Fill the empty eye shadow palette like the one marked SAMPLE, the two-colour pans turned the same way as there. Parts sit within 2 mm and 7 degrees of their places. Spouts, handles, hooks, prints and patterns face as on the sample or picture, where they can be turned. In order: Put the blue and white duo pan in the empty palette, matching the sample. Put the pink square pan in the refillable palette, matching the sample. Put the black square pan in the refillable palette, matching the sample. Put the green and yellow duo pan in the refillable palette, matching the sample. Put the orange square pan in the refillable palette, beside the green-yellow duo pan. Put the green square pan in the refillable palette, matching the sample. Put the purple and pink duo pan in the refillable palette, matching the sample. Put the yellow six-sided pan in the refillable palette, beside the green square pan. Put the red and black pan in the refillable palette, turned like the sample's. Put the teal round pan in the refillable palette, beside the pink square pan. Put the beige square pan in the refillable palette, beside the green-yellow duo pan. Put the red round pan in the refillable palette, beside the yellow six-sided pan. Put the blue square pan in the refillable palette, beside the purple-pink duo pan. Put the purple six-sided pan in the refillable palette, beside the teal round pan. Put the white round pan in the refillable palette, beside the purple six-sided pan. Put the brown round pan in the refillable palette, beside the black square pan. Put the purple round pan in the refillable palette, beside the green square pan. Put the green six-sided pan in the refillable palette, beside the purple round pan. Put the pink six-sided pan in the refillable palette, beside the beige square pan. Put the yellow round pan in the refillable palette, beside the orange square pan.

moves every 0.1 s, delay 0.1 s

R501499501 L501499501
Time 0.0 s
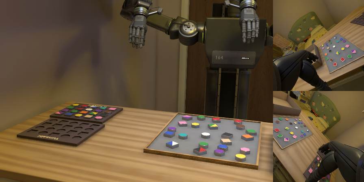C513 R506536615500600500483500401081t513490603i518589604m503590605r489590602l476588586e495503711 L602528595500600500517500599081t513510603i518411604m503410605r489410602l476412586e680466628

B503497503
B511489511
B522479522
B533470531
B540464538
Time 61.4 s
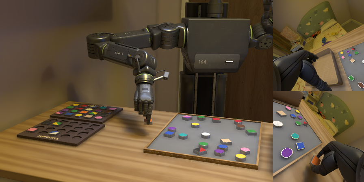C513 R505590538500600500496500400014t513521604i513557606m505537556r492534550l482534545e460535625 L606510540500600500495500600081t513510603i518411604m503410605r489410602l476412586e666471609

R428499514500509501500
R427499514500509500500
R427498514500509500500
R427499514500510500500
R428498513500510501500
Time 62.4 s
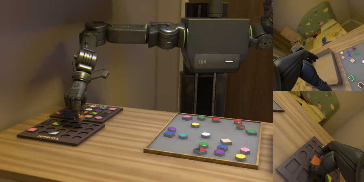C513 R448590549500600500470500405014t513521604i513557606m505537556r492534550l482534545e457526643 L606510540500600500495500600081t513510603i518411604m503410605r489410602l476412586e666471609

R480509505
R490508503500503500500
R496506502
R499504501
hold
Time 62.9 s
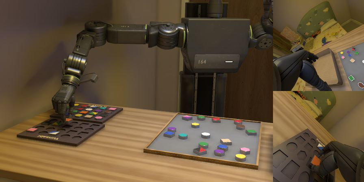C513 R441594550500600500465500406014t513521604i513557606m505537556r492534550l482534545e457527643 L606510540500600500495500600081t513510603i518411604m503410605r489410602l476412586e666471609

hold
hold
hold
R501499501
hold
R502499501
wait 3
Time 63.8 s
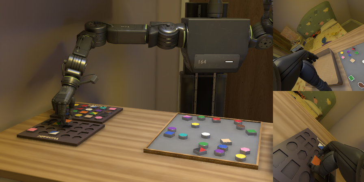C513 R441595550500600500465500406014t513521604i513557606m505537556r492534550l482534545e457527643 L606510540500600500495500600081t513510603i518411604m503410605r489410602l476412586e666471609

R501502501500499500500
R501505501500498500500
R501507501
R501506501499498500500
R501504501
R501503501
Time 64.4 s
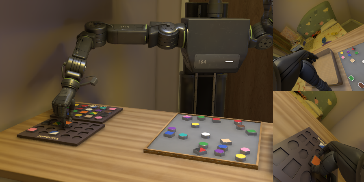C513 R441597550500600500467500406014t513521604i513557606m505537556r492534550l482534545e457527642 L606510540500600500495500600081t513510603i518411604m503410605r489410602l476412586e666471609

hold
hold
hold
Rt500505499i501494499
Rt500502500i500498500
Rt500499500i500501500
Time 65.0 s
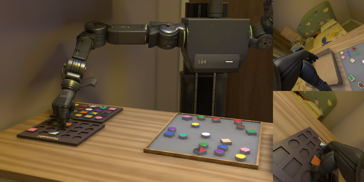C513 R441598550500600500467500405014t513520604i513557606m505537556r492534550l482534545e457527642 L606510540500600500495500600081t513510603i518411604m503410605r489410602l476412586e666471609

Rt500499500i500502500
Rt500499500i500502500
Rt500498500i500503500
Rt500497500i500504500
Ri500505500
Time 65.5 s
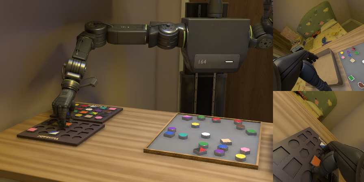C513 R441598550500600500467500405017t513518605i513558605m505537556r492534550l482534545e457527642 L606510540500600500495500600081t513510603i518411604m503410605r489410602l476412586e666471609

Rt500499500i500505500
Rt500501500
R501499501
R501497501
R501495502i500499500
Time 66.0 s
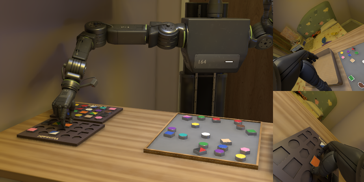C513 R441597550500600500467500405021t513517605i513564605m505537556r492534550l482534545e457527642 L606510540500600500495500600081t513510603i518411604m503410605r489410602l476412586e666471609

R501490501m500500501r500500501l500500501
R502485502t500498500i500501500m500500504r500500502l500499502
R507481503i500501500m500500505e499499506
R514480505500499500500m500500504r500500502l500499502e499497509
R527484508500497500500m500500503l500499502e500496512
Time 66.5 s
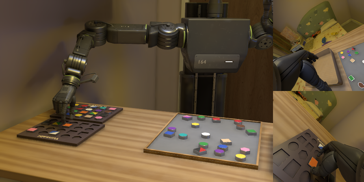C513 R443592551500600500468500405022t512515605i513564605m505537561r492534552l482533548e457526645 L606510540500600500495500600081t513510603i518411604m503410605r489410602l476412586e666471609

R540489511500496500500r500500502l500500501e500494512
R553493513500495500500l500500501e500496512
R564496514500495500500r500500502l500500501
R570498515500495500500
R573499514500495500500
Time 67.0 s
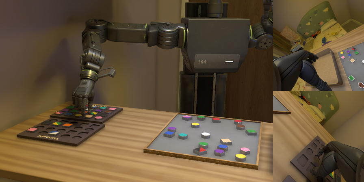C513 R463590555500600500474500404023t512515605i513564605m505537562r492534555l482533550e457525649 L606510540500600500495500600081t513510603i518411604m503410605r489410602l476412586e666471609

R573499512500495500500
R573499510500495499500
R573499507500495499500
R573499505500495499500
R573499503500495500500
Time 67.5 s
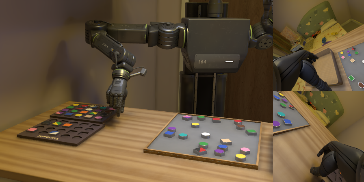C513 R493590559500600500480500402023t512515605i513564605m505537562r492534555l482532550e457527643 L606510540500600500495500600081t513510603i518411604m503410605r489410602l476412586e666471609

R572499502500495500500
R572499500500496500500
R571499498500496499500e515525443
R571499496500495499500e522524438
R572499494500495499500e528519434
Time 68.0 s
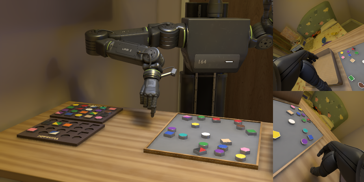C513 R521590558500600500486500401023t512515605i513564605m505537562r492534555l482532550e461537622 L606510540500600500495500600081t513510603i518411604m503410605r489410602l476412586e666471609

R572499492500495500500e535502428
R572499490500495500500e543484425
R570498487500495501500e550472427
R569498485500495501500e557470433
R569498483499495500500e563468440 Le500500499
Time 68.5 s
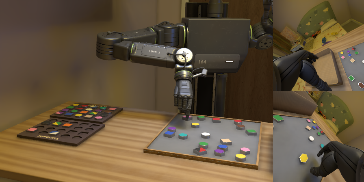C513 R550590553500600501493501400023t512515605i513564605m505537562r492534555l482532550e479533593 L606510540500600500495500600081t513510603i518411604m503410605r489410602l476412586e666471609

R569499482499495500500e568466448
R570499480499495500500e571463456
R569499478500495500500e577463464
R567500477500495500500e577466473
R563501477500496500500e568477481
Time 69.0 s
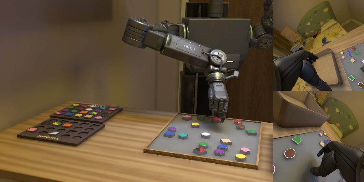C513 R578590544499600501500501400023t512515605i513564605m505537562r492534555l482532550e508518575 L606510540500600500495500600081t513510603i518411604m503410605r489410602l476412586e666471609

R555505479499496499500e556493487
R545508482499496499500
R532510487
R520510492500497499500
R510507496
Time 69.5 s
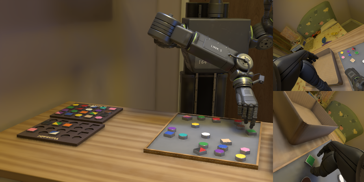C513 R595593536499600500504500400023t512515605i513564605m505537562r492534555l482532550e526518571 L606510540500600500495500600081t513510603i518411604m503410605r489410602l476412586e666471609

R504505499
hold
hold
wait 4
R498500501
hold
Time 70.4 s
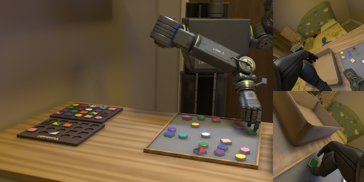C513 R597594536500600500506500400023t512515605i513564605m505537562r492534555l482532550e526519571 L606510540500600500495500600081t513510603i518411604m503410605r489410602l476412586e666471609

hold
hold
hold
R500503502
R500507502500501500500t500502500i500497500
R500509502t500505499i500496499
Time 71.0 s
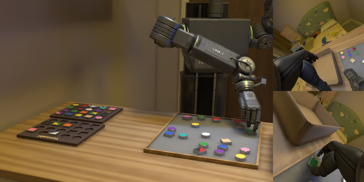C513 R596596536500600500505500400022t513515605i513563605m505537562r492534555l482532550e526520570 L606510540500600500495500600081t513510603i518411604m503410605r489410602l476412586e666471609

R500508501t500502500i500498500
R500505501t500504500i500497500
Rt500499500i500500501
hold
Rt500502500i500497500
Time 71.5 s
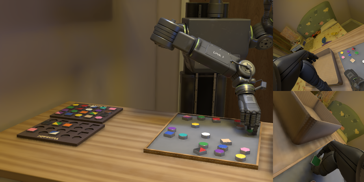C513 R596598536500600500505500400018t512518604i513561606m505537562r492534555l482532550e527522570 L606510540500600500495500600081t513510603i518411604m503410605r489410602l476412586e666471609

Rt500504500i500493499
Rt500504500
Rt500501500i500498500
Rt501506499i501494499m500500499r500500499l501500499
Rm500500497r500500497l501501498
Rt500507498i500493498
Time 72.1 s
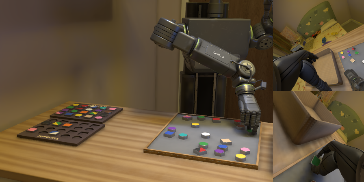C513 R596598536500600500505500400014t513520605i513557606m505537562r492534555l482533549e527522570 L606510540500600500495500600081t513510603i518411604m503410605r489410602l476412586e666471609

Ri500493498m500500497l500500498
Rt500507499m500500497r499500498l500500498
Rr499500498
hold
Ri501494499m500500498r500501498l500501499
